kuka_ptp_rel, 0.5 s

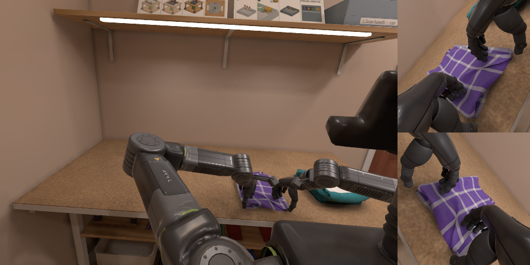R joints 92 39 -83 111 56 -67 49, 534 -69 29, 5 2 -100, 89 46 5, 57, tips 15 11 124, 21 83 125, 4 83 125, -12 83 122, -28 86 109. L joints 113 37 -109 112 60 -51 62, 533 68 28, 5 -2 -100, -89 45 -5, 57, tips 14 -11 125, 21 -83 126, 4 -83 125, -13 -84 122, -28 -86 109. Torso joints 180. Base. Camera -128 255 510, 95 3 -31, 5 -100 6

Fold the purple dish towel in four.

R: PTP_REL {A1 -1.53, A2 -0.01, A3 -0.56, A4 -0.36, A5 -1.71, A6 1.09, A7 0.19}
R: GRIP(58.2)
L: PTP_REL {A1 -1.74, A2 -0.05, A3 -0.33, A4 -0.27, A5 -2.20, A6 0.57, A7 0.81}
